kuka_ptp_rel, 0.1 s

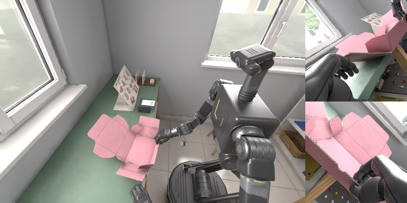R joints 10 14 -53 122 -29 -80 48, 385 -23 791, 31 -2 -95, 95 8 31, 0, tips 16 42 123, 20 55 124, 4 52 125, -12 49 121, -28 53 110. L joints 2 47 -10 85 127 -47 -92, 450 293 765, 39 -48 -79, -50 61 -62, 58, tips 15 -10 124, 21 -83 126, 4 -83 125, -13 -83 121, -27 -85 109. Torso joints 277. Base. Camera 378 580 1611, 8 -79 -61, -99 -13 3

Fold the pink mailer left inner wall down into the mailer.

R: GRIP(0.3)
R: SET_thumb({thumb_x -1.5, thumb_y -0.4, thumb_z 0.5})
L: GRIP(57.4)
